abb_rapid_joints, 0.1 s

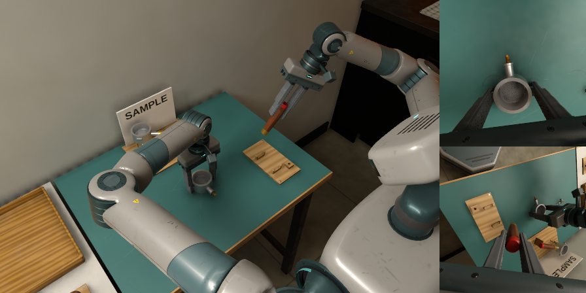R joints 74 57 -50 120 -83 89 -89, 547 -233 231, 19 43 -88, 44 77 47, 27. L joints 88 16 -100 88 -92 79 -108, 625 17 19, 0 0 -100, 1 100 0, 82. Torso joints 646. Base. Camera -2 429 971, 54 -43 -72, -63 -77 -2
T_ROB_R: MoveAbsJ [73.5,57.5,-50.4,120.2,-82.8,88.6,-89.5], vmax, fine, tool0;
T_ROB_R: g_MoveTo 26.8;
T_ROB_L: MoveAbsJ [88.4,15.9,-100.3,88.5,-91.7,78.8,-107.6], vmax, fine, tool0;
T_ROB_L: g_MoveTo 81.6;
Set_torso [646.4];
Set_base [0.0,0.0,0.0];

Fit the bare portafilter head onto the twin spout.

T_ROB_R: MoveAbsJ [73.5,57.5,-50.4,120.3,-82.7,88.6,-89.4], vmax, fine, tool0;
T_ROB_R: g_MoveTo 0.4;
T_ROB_L: MoveAbsJ [89.4,16.1,-99.7,89.1,-90.8,79.7,-107.3], vmax, fine, tool0;
T_ROB_L: g_MoveTo 71.6;
Set_base [0.0,0.1,0.0];
